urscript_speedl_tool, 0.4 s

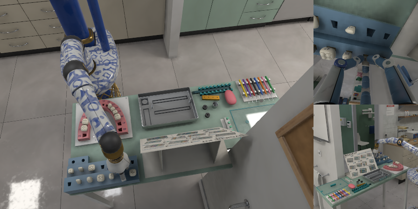R -148 938 196, 3 98 -19, 99 -6 -14, 10, tips 0 -13 146, 10 6 146, -12 7 146. Base. Camera 1030, 0 87 50, 100 0 0

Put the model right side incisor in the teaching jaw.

speedl(in_tool([-0.006, 0.002, -0.030, 0.00, 0.00, 0.00]), a=5)
rq_move(255)
set_thumb([0.000, 0.000, 0.000])
set_index([0.000, 0.000, 0.000])
set_middle([0.000, 0.000, 0.000])
set_base([0.000, 0.000, 0.000])
